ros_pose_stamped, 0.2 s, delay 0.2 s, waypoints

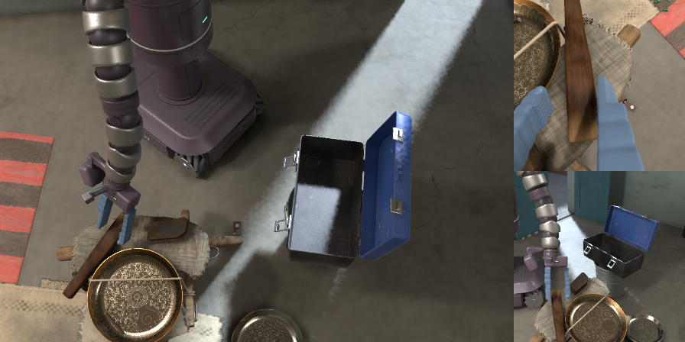R 304 -614 433, -8 -46 -88, -99 -4 11, 66. Camera 1014 -798 1938, -28 36 -89, 77 63 1
pose: {position: {x: 0.3043, y: -0.6136, z: 0.4325}, orientation: {x: 0.708, y: -0.664, z: 0.133, w: 0.201}}
gripper: {position: 0.0664}

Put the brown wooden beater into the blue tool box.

pose: {position: {x: 0.3010, y: -0.6163, z: 0.4045}, orientation: {x: 0.708, y: -0.662, z: 0.134, w: 0.203}}
